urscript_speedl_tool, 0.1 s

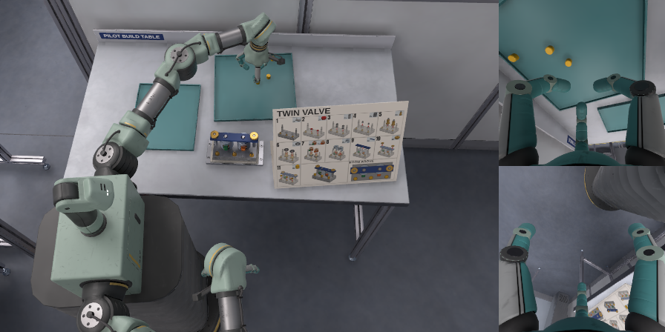R -74 1250 269, 0 100 0, -7 0 100, 142, tips 0 -82 147, 71 41 147, -71 41 147. L -10 1328 1061, -11 99 5, 12 6 -99, 38, tips 0 27 133, 23 -13 132, -23 -14 133. Base. Camera 1436, -2 89 45, 100 2 0

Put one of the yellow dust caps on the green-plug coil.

speedl(in_tool([0.000, 0.000, 0.000, 0.00, 0.00, 0.00]), a=5) # right
rq_move(0) # right
set_thumb([0.000, 0.000, 0.000]) # right
set_index([0.000, 0.000, 0.000]) # right
set_middle([0.000, 0.000, 0.000]) # right
speedl(in_tool([0.031, -0.042, 0.109, 0.01, 0.02, 0.18]), a=5) # left
rq_move(187) # left
set_thumb([0.000, 0.000, 0.000]) # left
set_index([0.000, 0.000, 0.000]) # left
set_middle([0.000, 0.000, 0.000]) # left
set_base([0.000, 0.000, 0.00])
